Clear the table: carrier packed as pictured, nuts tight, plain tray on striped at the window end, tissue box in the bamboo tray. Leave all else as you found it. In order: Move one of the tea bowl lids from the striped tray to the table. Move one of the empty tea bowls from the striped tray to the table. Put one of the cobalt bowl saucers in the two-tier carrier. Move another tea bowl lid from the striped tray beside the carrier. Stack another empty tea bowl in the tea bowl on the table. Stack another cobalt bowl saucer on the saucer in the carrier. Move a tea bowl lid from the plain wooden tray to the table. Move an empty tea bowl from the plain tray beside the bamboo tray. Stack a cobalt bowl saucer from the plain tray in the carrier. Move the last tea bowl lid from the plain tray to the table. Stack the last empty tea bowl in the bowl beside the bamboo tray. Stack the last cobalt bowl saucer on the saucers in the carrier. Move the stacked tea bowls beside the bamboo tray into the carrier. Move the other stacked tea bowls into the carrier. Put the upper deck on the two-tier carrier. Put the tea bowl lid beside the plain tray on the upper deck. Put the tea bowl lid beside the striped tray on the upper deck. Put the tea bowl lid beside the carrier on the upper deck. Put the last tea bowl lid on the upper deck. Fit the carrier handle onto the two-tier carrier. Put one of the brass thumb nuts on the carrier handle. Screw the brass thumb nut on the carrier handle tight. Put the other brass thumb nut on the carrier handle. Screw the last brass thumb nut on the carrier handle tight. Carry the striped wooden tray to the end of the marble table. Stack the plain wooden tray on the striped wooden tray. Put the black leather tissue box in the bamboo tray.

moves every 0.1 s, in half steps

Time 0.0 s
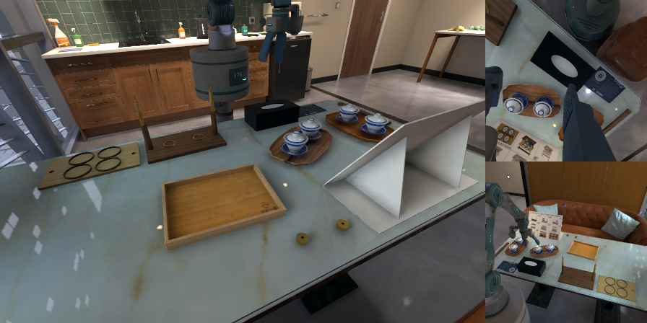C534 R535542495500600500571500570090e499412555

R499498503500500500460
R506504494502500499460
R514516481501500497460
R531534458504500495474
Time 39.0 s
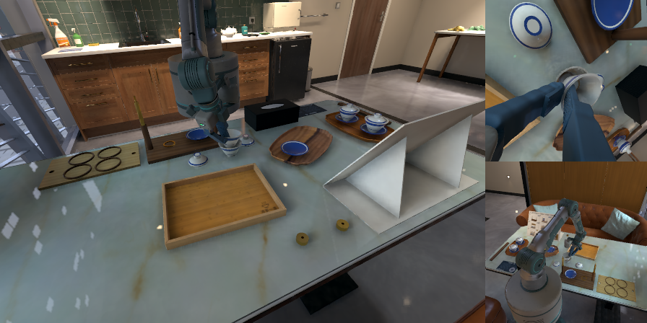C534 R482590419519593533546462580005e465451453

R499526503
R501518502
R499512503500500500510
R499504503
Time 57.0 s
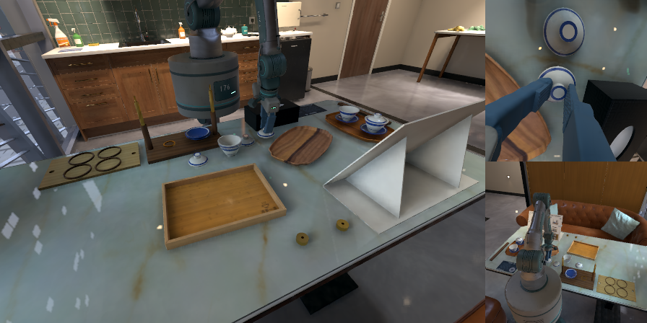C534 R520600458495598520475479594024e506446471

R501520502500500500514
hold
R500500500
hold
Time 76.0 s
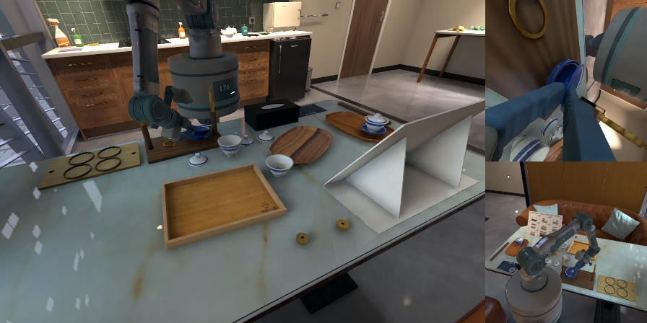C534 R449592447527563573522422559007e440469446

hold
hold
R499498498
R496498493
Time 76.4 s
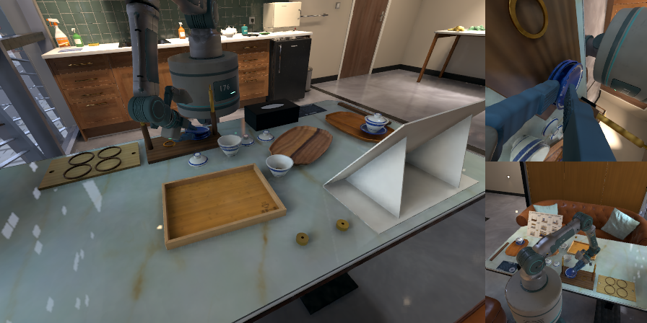C534 R449592446527563573522422559013e440469446

R495498487
R494500485
R495500487
R495500491
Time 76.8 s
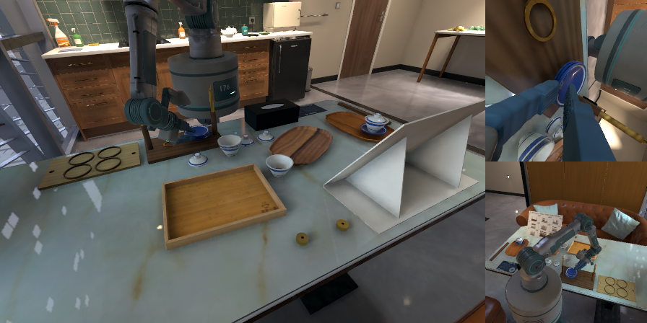C534 R448593443527563573522422559013e439472446

hold
hold
R501496506
R502496508
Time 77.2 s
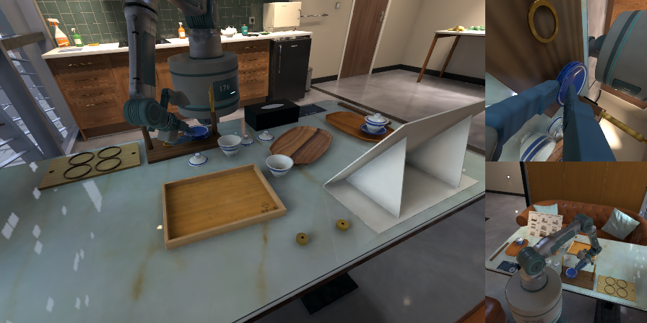C534 R447593442527563573522422559013e439472446

R503498510
R505498513
R504498511
R503498510
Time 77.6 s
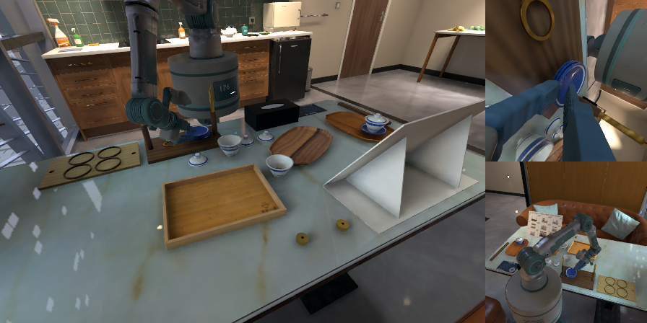C534 R448593444527563573522422559013e440471446

hold
R500498504
hold
hold
R495486491
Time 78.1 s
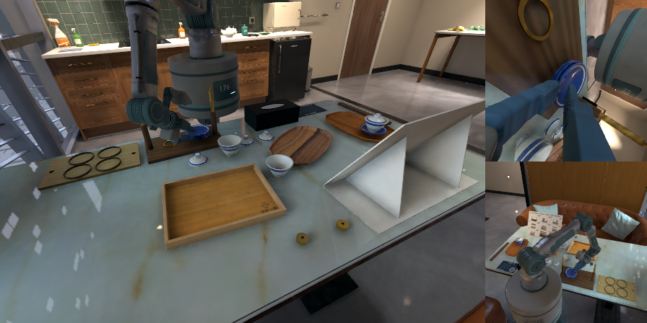C534 R448593445527563573522422559013e440471446

R492474477
R495460471497498499500
R506450474496498500532
R540448485491500500500
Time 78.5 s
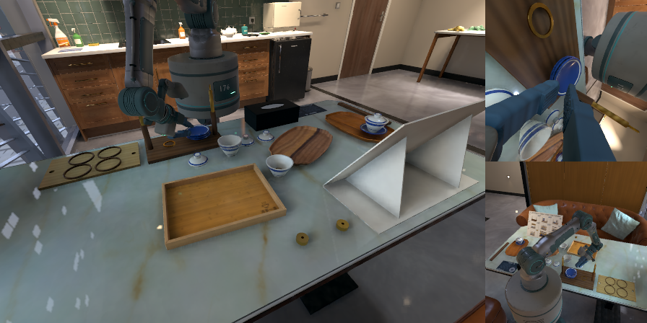C534 R448584438526565571522424561015e440467447

R573454501487500501500
R600462511484498500500
R612468516484498500500
R618480519484498500500
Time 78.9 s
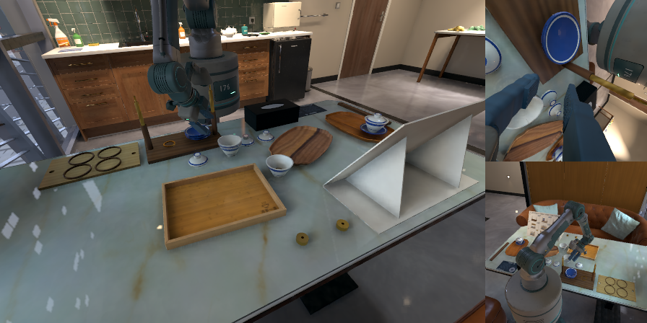C534 R470577440525573564521432570045e453453452

R621488520486500499500
R623494519488500500500
R623496519490500499500
R623498519490500499500
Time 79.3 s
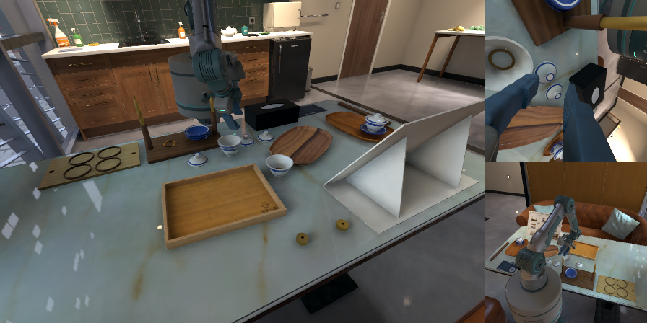C534 R497576444524578558521438576045e470446456

R623498519489502497500
R623498519487502498500
R623500519488500500500
R623500519490500499500
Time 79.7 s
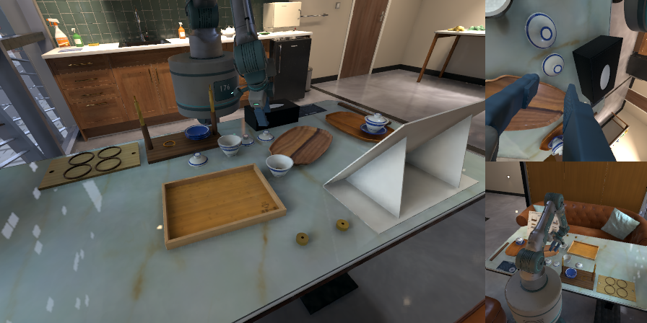C534 R523577447523583551520444581045e487443462

R624498518489502497500
R624498518489502497500
R623498519489500497500
R623500519489500497500
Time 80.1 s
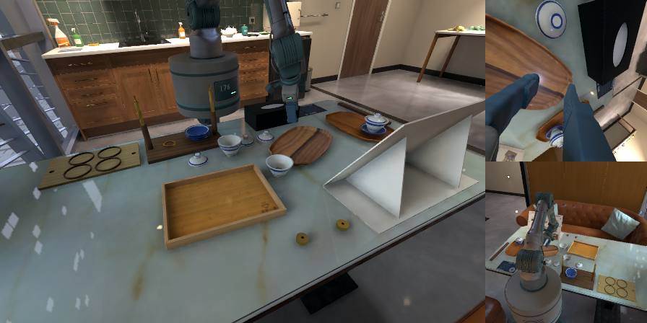C534 R550577451524586545520451585045e502444469

R624498518488502500500
R624498518488502500500
R624498518489502497500
R623500516489500497500
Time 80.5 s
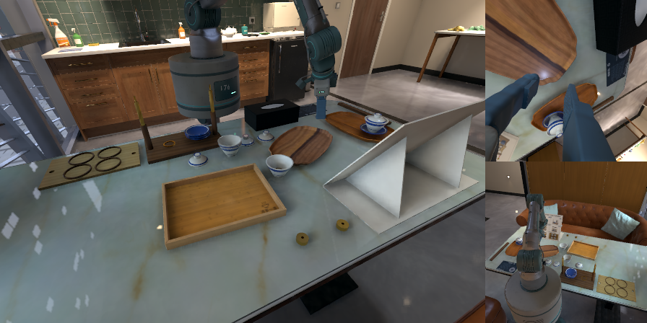C534 R576577454524590538520458588045e515448477

R623500516489500497500
R623498516489502497500
R622498517487502498500
R622498517487502498500
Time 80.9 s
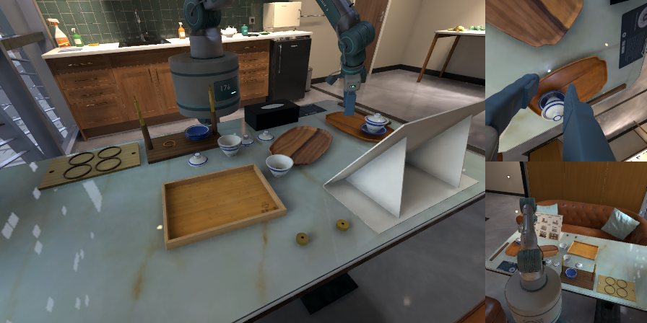C534 R603577458524592530520465591045e528456484

R623500516485500497500
R621500516482500496500
R613498515480502497500
R585498510485502497500
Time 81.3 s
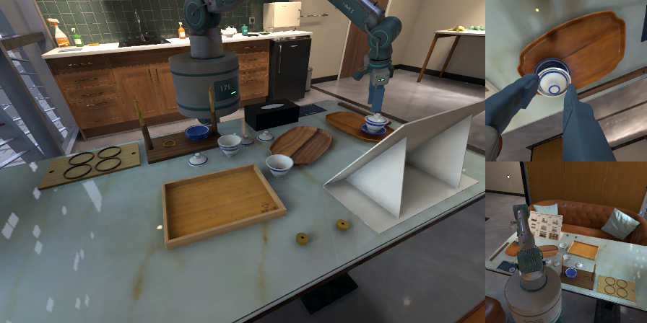C534 R628577461524595518521476595045e539468492

R556498506489502497500
R525498500
hold
hold
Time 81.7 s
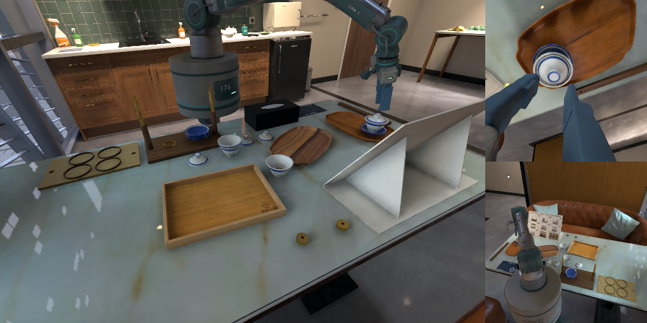C534 R633577461525596515521479596045e542473494

hold
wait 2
R496496497
hold
R495496498
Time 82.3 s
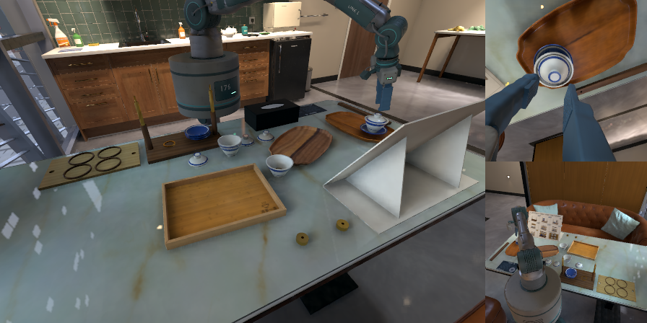C534 R633577461525596515521479596045e542473494

hold
hold
hold
R497514499
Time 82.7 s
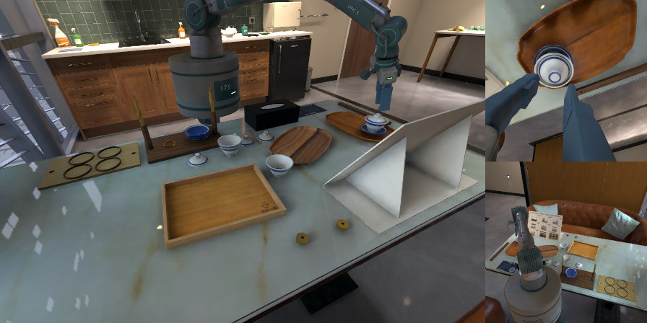C534 R633577461525596515521479596045e542473494

R499534498
R498544496
R497540495
R495530496
